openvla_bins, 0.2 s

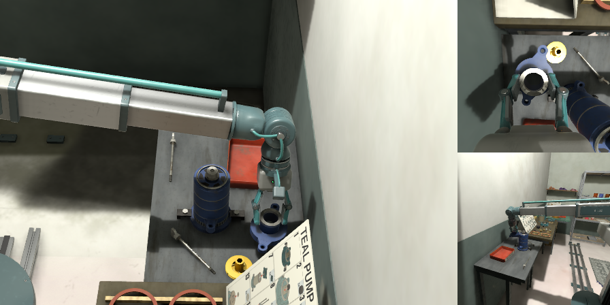R 96 149 1464, -4 89 46, -100 0 -8, 50. Base. Camera 1252, 4 -68 -73

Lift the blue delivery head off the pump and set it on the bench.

137 151 141 129 134 130 107 128 128 128
